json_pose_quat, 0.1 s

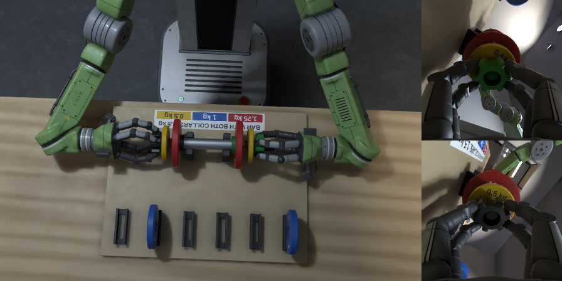R 486 -139 88, 0 100 0, -49 0 87, 36, tips 18 -26 147, 18 26 146, -18 27 147, -18 -25 147. L 482 136 87, 1 -100 0, 50 1 87, 35, tips 19 25 146, 18 -26 147, -18 -27 146, -18 27 147. Base. Camera 768 19 1327, -23 -1 -97, -4 100 0
{"right": {"position": [0.486, -0.139, 0.088], "rotation": [0.178, -0.181, 0.684, 0.683], "gripper": 0.036, "thumb": [0.018, -0.026, 0.147], "index": [0.018, 0.026, 0.146], "middle": [-0.018, 0.027, 0.147], "ring": [-0.018, -0.025, 0.147]}, "left": {"position": [0.482, 0.136, 0.087], "rotation": [0.685, 0.682, 0.185, -0.178], "gripper": 0.035, "thumb": [0.019, 0.025, 0.146], "index": [0.018, -0.026, 0.147], "middle": [-0.018, -0.027, 0.146], "ring": [-0.018, 0.027, 0.147]}, "base": [0.000, 0.000, 0.000]}

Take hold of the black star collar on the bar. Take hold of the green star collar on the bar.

{"right": {"position": [0.486, -0.138, 0.088], "rotation": [0.104, -0.108, 0.701, 0.697], "gripper": 0.011, "thumb": [0.018, -0.010, 0.140], "index": [0.018, 0.003, 0.137], "middle": [-0.018, 0.003, 0.137], "ring": [-0.018, -0.002, 0.136]}, "left": {"position": [0.482, 0.136, 0.088], "rotation": [0.699, 0.699, 0.110, -0.103], "gripper": 0.019, "thumb": [0.019, 0.015, 0.142], "index": [0.018, -0.008, 0.140], "middle": [-0.018, -0.010, 0.140], "ring": [-0.018, 0.009, 0.140]}}
